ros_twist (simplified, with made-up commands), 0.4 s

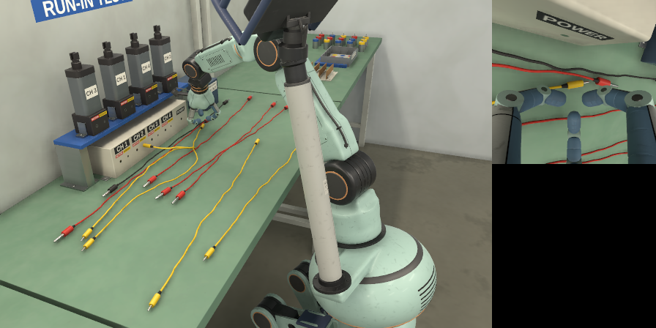R 617 -100 42, 29 -29 -91, -5 -96 29, 24, tips 0 -20 133, 17 10 133, -17 10 132. Base. Camera -434 888 631, 57 -67 -48, -77 -64 -3

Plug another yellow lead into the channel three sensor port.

twist: {linear: {x: -0.009, y: -0.011, z: 0.000}, angular: {x: -0.27, y: 0.43, z: 1.09}}
gripper: {position: 0.024}
thumb: {thumb_x: 0.000, thumb_y: 0.000, thumb_z: 0.000}
index: {index_x: 0.000, index_y: 0.000, index_z: 0.000}
middle: {middle_x: 0.000, middle_y: 0.000, middle_z: 0.000}
cmd_vel: {linear: {x: 0.000, y: 0.000}, angular: {z: 0.000}}
